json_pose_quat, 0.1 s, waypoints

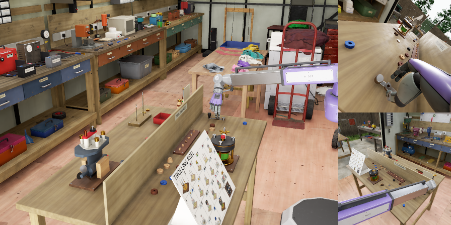R 772 -61 35, 0 0 -100, -9 100 0, 32, tips 15 24 122, 23 70 123, 6 71 123, -9 32 79, -18 32 71. Base. Camera 278 2129 907, 33 -87 -36, -93 -36 0
{"arm": {"position": [0.772, -0.061, 0.035], "rotation": [0.001, 0.045, -0.999, -0.002], "gripper": 0.032, "thumb": [0.015, 0.024, 0.122], "index": [0.023, 0.070, 0.123], "middle": [0.006, 0.071, 0.123], "ring": [-0.009, 0.032, 0.079], "little": [-0.018, 0.032, 0.071]}, "base": [0.000, 0.000, 0.000]}

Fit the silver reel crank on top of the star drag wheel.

{"arm": {"position": [0.771, -0.061, 0.016], "rotation": [0.000, 0.040, -0.999, 0.001], "index": [0.023, 0.071, 0.123], "middle": [0.006, 0.071, 0.122], "ring": [-0.009, 0.031, 0.078]}, "base": [0.000, -0.001, 0.000]}
